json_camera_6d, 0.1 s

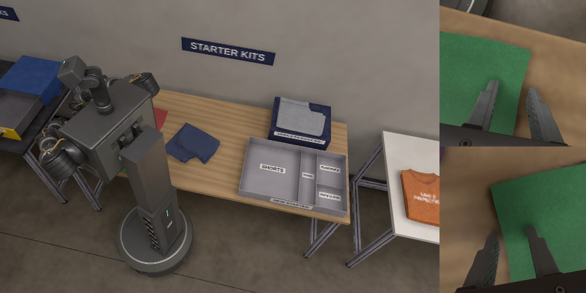R -834 -85 2059, -2 59 81, 98 17 -10, 34. L -873 47 1961, -1 59 81, -98 -17 10, 34. Base. Camera 1681, 5 -58 -81
{"right": {"position": [-0.834, -0.085, 2.059], "rotation": [0.198, -0.792, 0.578, 0.980, 0.170, -0.102], "gripper": 0.034}, "left": {"position": [-0.873, 0.047, 1.961], "rotation": [-0.197, 0.792, -0.578, -0.980, -0.167, 0.105], "gripper": 0.034}, "base": [0.000, 0.000, 0.000]}

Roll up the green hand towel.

{"right": {"position": [-0.835, -0.084, 2.061], "rotation": [0.198, -0.792, 0.578, 0.980, 0.170, -0.102], "gripper": 0.034}, "left": {"position": [-0.873, 0.049, 1.964], "rotation": [-0.197, 0.791, -0.579, -0.980, -0.168, 0.104], "gripper": 0.034}, "base": [0.000, 0.000, 0.000]}
